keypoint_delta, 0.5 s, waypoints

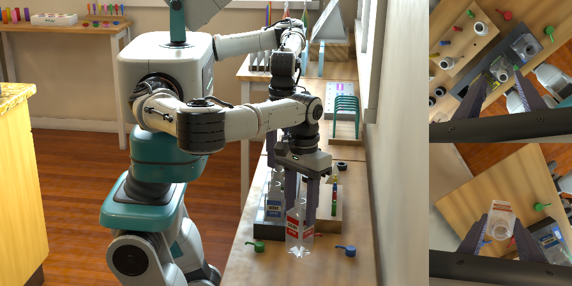R 186 674 1184, 1 100 0, -65 0 76, 49. L 163 640 1425, 0 100 0, -72 0 -70, 56. Base. Camera 815, -1 38 92, 100 2 0

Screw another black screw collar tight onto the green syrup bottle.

R503404617495501505499500497 L565494586536501475467501525 B500500500
